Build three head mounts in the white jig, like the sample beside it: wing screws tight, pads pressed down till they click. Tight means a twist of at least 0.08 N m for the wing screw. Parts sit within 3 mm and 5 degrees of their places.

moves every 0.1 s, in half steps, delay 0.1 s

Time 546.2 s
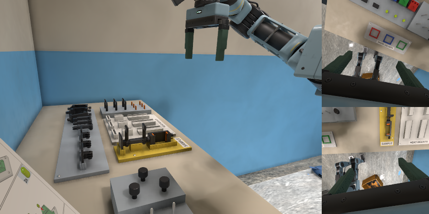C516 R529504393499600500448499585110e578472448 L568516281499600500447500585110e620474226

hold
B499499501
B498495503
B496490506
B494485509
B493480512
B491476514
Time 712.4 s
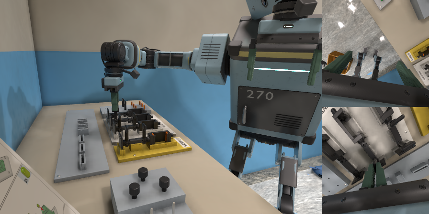C516 R457556439499600500498500400006e483510512 L569516365500600500413500549110e641474342

R500502500499608499500
R500502500500612500500
R500502500500612500500
R500502500499612499500
R499502501499612499500
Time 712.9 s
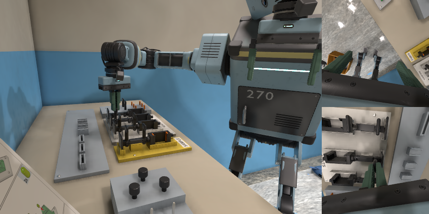C516 R457556439499600500411499455006e483511512 L569516365499600500413500549110e641474342

R499502501499612499500
R500502500500614500500
R500502500500614500500
R500502500499612499500e500492500 Le501500501
R499502501499612499500
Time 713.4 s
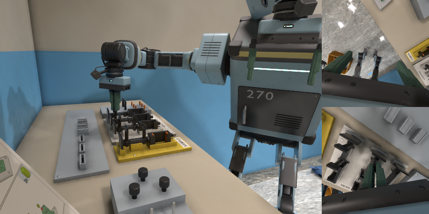C516 R457556439499600500412499548006e483511512 L569516365499600500413500549110e641474342

R500502500500622500500
R500502500500616500500
R500502500499612499500
R499502501499612499500
R499502501499614499500
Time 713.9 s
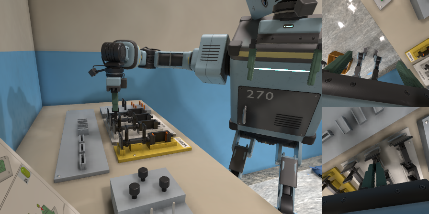C516 R457556439499600499499500600006e483510512 L569516365499600500413500549110e641474342

R500502500500614500500
R500502500500612500500
R499502501499612499500
R499502501499612499500
R500502500501604499500
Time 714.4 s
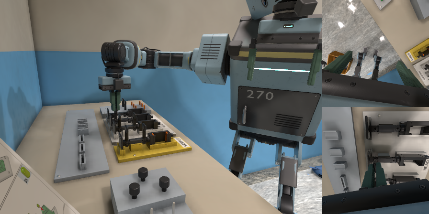C516 R457556439499600499592501539006e483511512 L569516365499600500413500549110e641474342

R500502500501566499500
R500502500500524500500
hold
hold
R499502501500498500512
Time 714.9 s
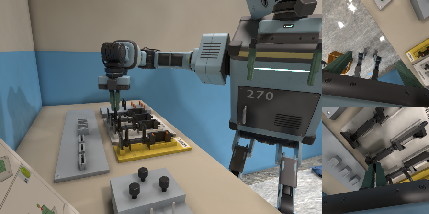C516 R457556439499600500600501499006e483511512 L569516365499600500413500549110e641474342

hold
hold
hold
R501500499500492500516
R501500499500452500500
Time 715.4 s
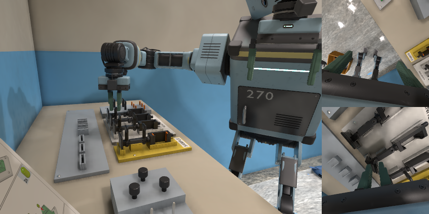C516 R457556439499600500600501500018e483511512 L569516365500600500413500549110e641474342

R500500500500410500500
R500500500500392500500
R500498500500388500500
R500498500501388501500
R500500500501388501500
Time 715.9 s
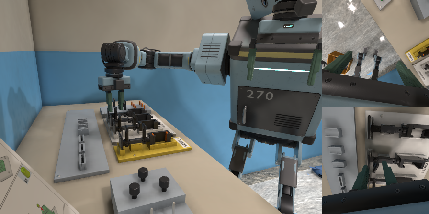C516 R457556439499600499563501578034e483511512 L569516365500600500413500549110e641474342

R500500500500388500500
R500500500500388500500
R500502500501388501500
R500500500501388501500
R500500500500388500500
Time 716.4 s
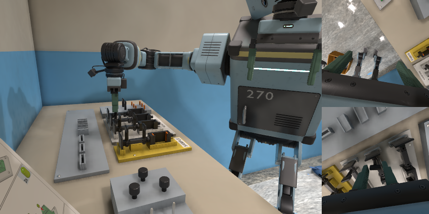C516 R457556439499600500463500593034e483511512 L569516365500600500413500549110e641474342

R500500500501388499500
R500500500501386501500
R500500500501386501500
R500500500500388500500
R500500500500388500500
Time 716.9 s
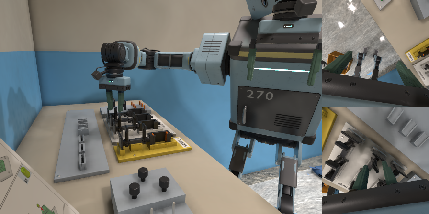C516 R457556439499600500402499521034e483511512 L569516365500600500413500549110e641474342

R500500500501388501500
R500500500501388501500
R500500500500388500500e500492500 Le501500501
R500500500500388500500
R500500500500378500500
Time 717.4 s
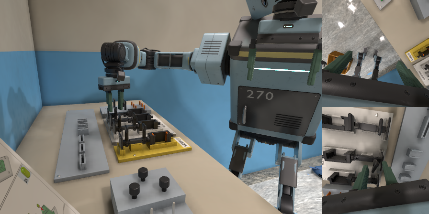C516 R457556439499600500431499428034e483511512 L569516365500600500413500549110e641474342

R499498499500390500466
R500500500501436501500
R500500500500478500500
hold
R500502500500508500500
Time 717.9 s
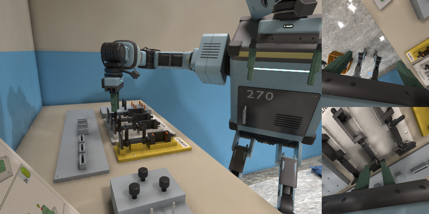C516 R457556439499600500500500400027e483511512 L569516365499600500413500549110e641473342

R500502500500548500500
R500500500500590500500
R499502501500610500500
R499502501500612500500
R500502500500612500500
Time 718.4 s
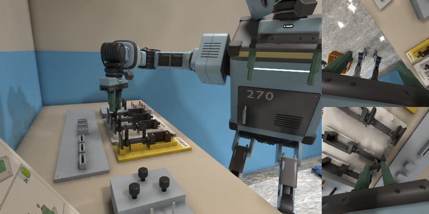C516 R457556439499600500446499416027e483511512 L569516365499600500413500549110e641473342

R500502500500612500500
R500502500500612500500
R500502500500612500500
R500502500500614500500
R499502501499612499500
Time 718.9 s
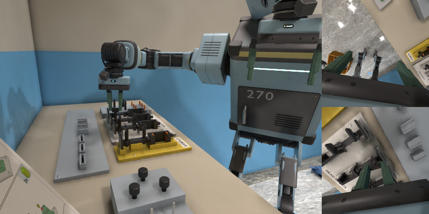C516 R457556439499600500402499517027e483511512 L569516365499600500413500549110e641473342

R499502501499612499500
R500502500500614500500
R500502500501612499500
R500502500499612499500
R499502501499612499500
